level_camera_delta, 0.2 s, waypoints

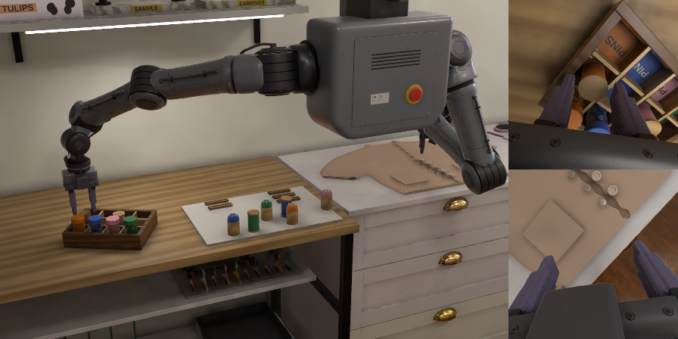R 604 663 1952, 15 88 45, 95 0 -30, 94. L -523 726 1666, 0 100 0, 92 0 39, 45. Camera 812, -1 35 94, 100 2 0

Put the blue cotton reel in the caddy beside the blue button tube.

R500500500500500500500 L511464502500500500505
